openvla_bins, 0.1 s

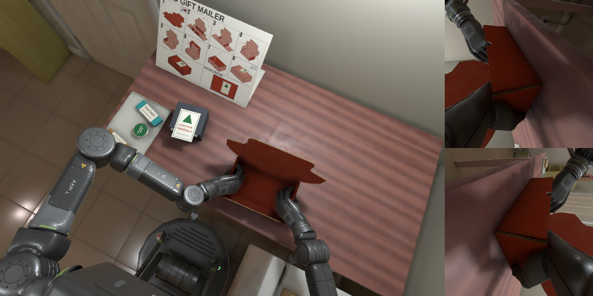R 242 173 949, 39 -46 79, -87 -46 16, 9, tips 15 34 121, 20 58 124, 4 59 124, -13 59 122, -28 58 110. L 31 89 973, 16 -53 83, -97 -25 2, 4, tips 16 -44 123, 22 -62 124, 5 -64 125, -12 -65 121, -28 -64 109. Base. Camera 1870, 1 -29 -96

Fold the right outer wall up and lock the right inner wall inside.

128 128 129 129 129 128 31 128 128 128 128 129 128 128 128 128 128 128 128 128 128 128 128 128 128 128 128 128 0 128 128 128 128 128 128 128 128 128 128 128 128 128 128 128 128 128 128
